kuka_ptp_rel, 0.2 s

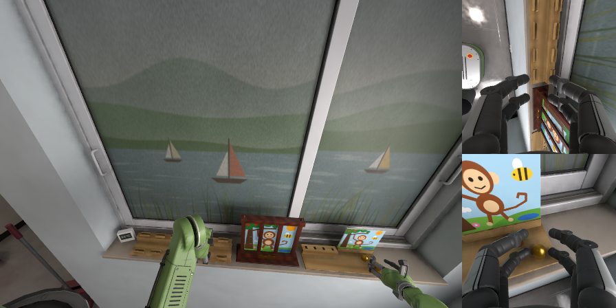R joints 37 21 29 27 67 -41 31, 695 -513 938, 86 -5 -50, -6 -100 0, 32, tips 19 -24 146, 18 24 146, -18 23 146, -18 -24 146. L joints 2 -52 87 90 132 125 -36, 451 228 1110, 41 9 -91, 89 19 42, 31, tips 19 24 147, 18 -24 147, -18 -24 146, -18 24 147. Torso joints 826. Base. Camera 121 24 1703, 86 25 -45, 28 -96 0

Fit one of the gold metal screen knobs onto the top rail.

R: PTP_REL {A1 -0.05, A2 0.23, A3 -0.22, A4 -0.10, A5 0.03, A6 0.10, A7 -0.09}
R: GRIP(30.5)
R: SET_thumb({thumb_x 0.0, thumb_y 2.0, thumb_z 0.0})
R: SET_index({index_x 0.0, index_y -2.0, index_z 0.0})
R: SET_middle({middle_x 0.0, middle_y -2.0, middle_z 0.0})
R: SET_ring({ring_x 0.0, ring_y 2.0, ring_z 0.0})
L: PTP_REL {A1 -0.02, A2 0.07, A3 0.00, A4 -0.09, A5 -0.01, A6 0.00, A7 0.01}
L: GRIP(32.0)
